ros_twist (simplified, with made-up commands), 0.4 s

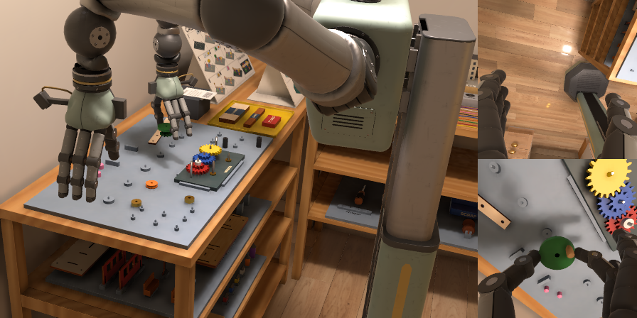R 549 -305 121, 0 1 -100, -79 61 1, 42, tips 0 -31 144, 23 78 145, 0 29 146, -23 78 145. L 447 392 326, 0 0 -100, 0 -100 0, 126, tips 0 76 145, 23 -74 147, 0 -74 147, -23 -74 147. Base. Camera 48 1259 806, 16 -89 -43, -98 -21 6

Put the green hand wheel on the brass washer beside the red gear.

right_twist: {linear: {x: -0.180, y: 0.081, z: 0.008}, angular: {x: 0.00, y: -0.01, z: 1.54}}
right_gripper: {position: 0.027}
right_thumb: {thumb_x: 0.000, thumb_y: 0.000, thumb_z: 0.000}
right_index: {index_x: 0.000, index_y: 0.000, index_z: 0.000}
right_middle: {middle_x: 0.000, middle_y: 0.000, middle_z: 0.000}
right_ring: {ring_x: 0.000, ring_y: 0.000, ring_z: 0.000}
left_twist: {linear: {x: 0.000, y: 0.000, z: 0.000}, angular: {x: 0.00, y: 0.00, z: 0.00}}
left_gripper: {position: 0.126}
left_thumb: {thumb_x: 0.000, thumb_y: 0.000, thumb_z: 0.000}
left_index: {index_x: 0.000, index_y: 0.000, index_z: 0.000}
left_middle: {middle_x: 0.000, middle_y: 0.000, middle_z: 0.000}
left_ring: {ring_x: 0.000, ring_y: 0.000, ring_z: 0.000}
cmd_vel: {linear: {x: 0.000, y: 0.000}, angular: {z: 0.000}}
